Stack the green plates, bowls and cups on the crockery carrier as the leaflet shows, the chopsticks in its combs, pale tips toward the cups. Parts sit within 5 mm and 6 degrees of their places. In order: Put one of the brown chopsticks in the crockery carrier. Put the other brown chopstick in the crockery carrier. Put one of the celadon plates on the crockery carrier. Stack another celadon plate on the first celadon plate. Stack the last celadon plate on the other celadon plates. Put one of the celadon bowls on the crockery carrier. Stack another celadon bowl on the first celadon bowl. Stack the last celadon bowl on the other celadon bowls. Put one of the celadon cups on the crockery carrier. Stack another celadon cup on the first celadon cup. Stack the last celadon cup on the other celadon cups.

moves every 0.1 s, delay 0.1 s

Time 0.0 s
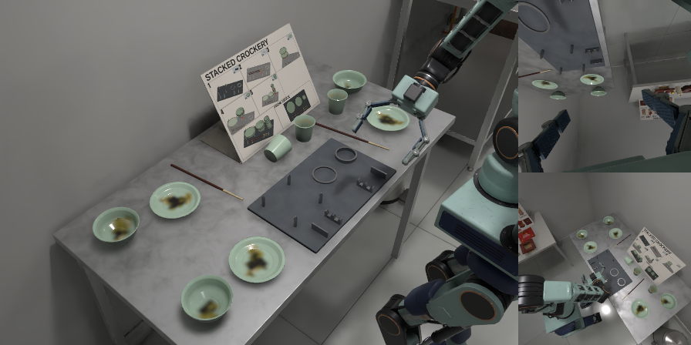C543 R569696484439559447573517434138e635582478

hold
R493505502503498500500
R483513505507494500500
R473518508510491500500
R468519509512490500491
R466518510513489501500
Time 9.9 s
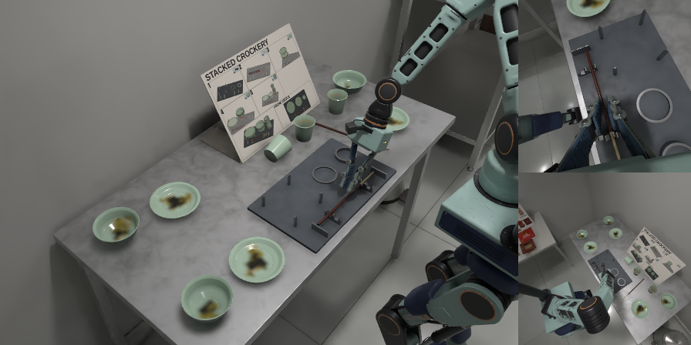C543 R559740501467590472436500577012e637608523

R505498534500518500503
R505499534500518500500
R506499535500519499504
R505500535501518499500
R505500534501518499500
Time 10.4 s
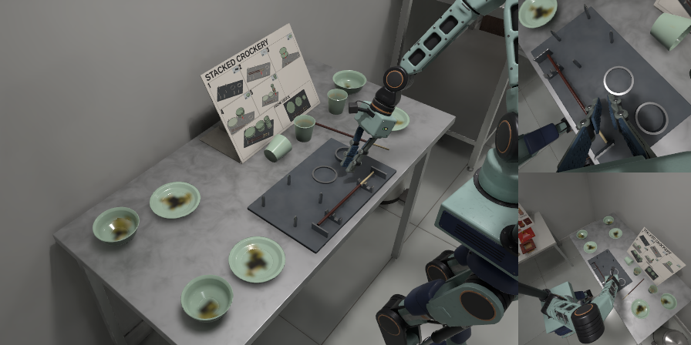C543 R562739520460590485466501594016e642606522

R506501534500519499500
R506501534500518499503
R506501535501518499500
R506501535501518499500
R505501534501518499500
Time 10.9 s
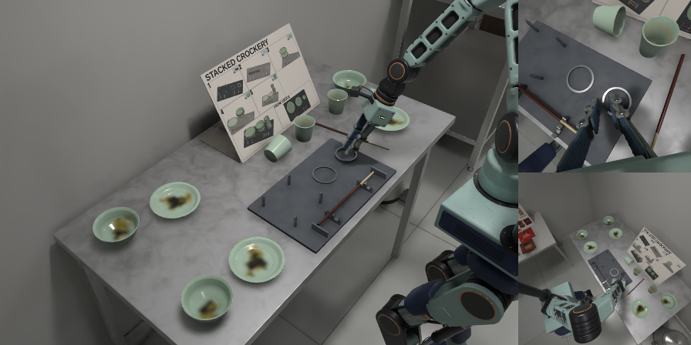C543 R565739539459591499500501600020e641604520

R506502535500519499500
R505503534500518499500
R506504533501518499500
R506505533501518499500
R505506532501517499500
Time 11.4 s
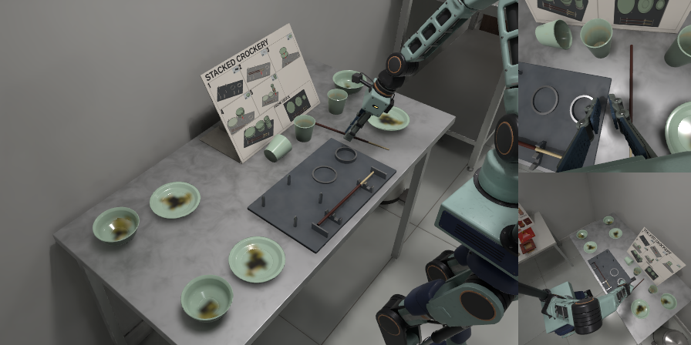C543 R569741558462592513535501594020e634605520

R505509528501516499500
R504509521500513499500
R502505512500507499500
R501502504
hold
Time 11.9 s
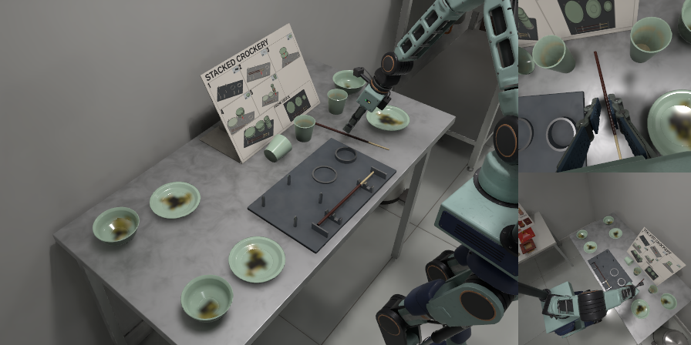C543 R571745570467592521554501584020e628607521

R500500499501500500500
hold
hold
R500512501
R500522502
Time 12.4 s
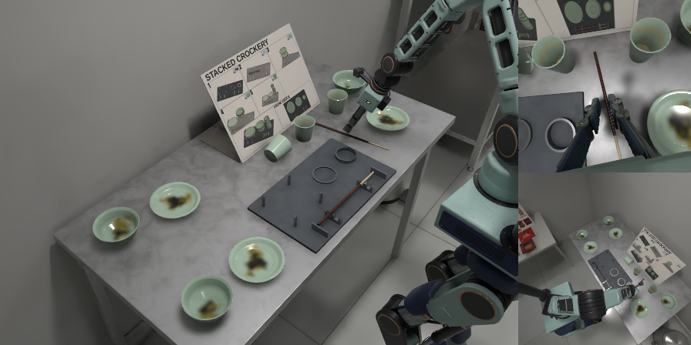C543 R571745570467592522554500584020e627608522

R500519502
R500507500
R500502499
hold
hold
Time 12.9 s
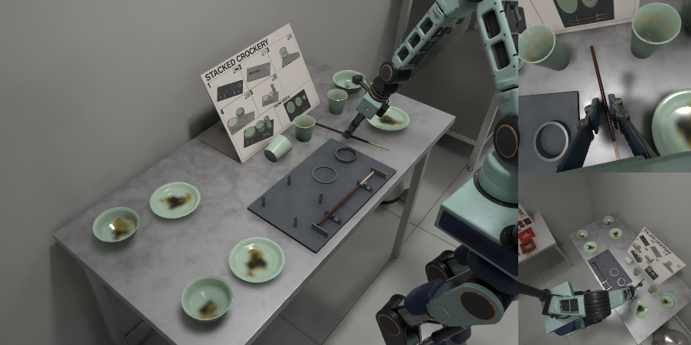C543 R571751570467592522554500584019e626611525

R500502500500500500490
R500502500500500500490
R500502500500500500490
R501501501500501500485
hold
hold
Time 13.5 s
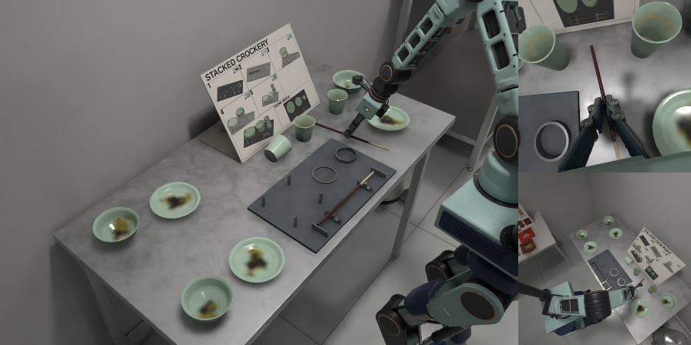C543 R571752570467592522555500584007e626611525

hold
hold
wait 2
R500483500500498499500
R500465499500495500500
R502454494499490500500
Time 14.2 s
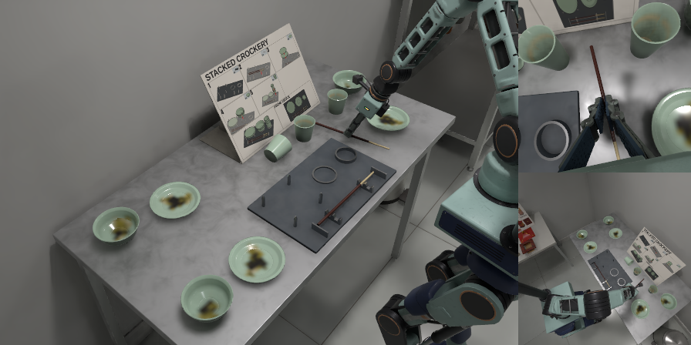C543 R571747570467592521553499585006e629607521

R504451490499484500500
R506453483500482500500
R507456475500481500500
R509464467499481500500
R510471460499481501500
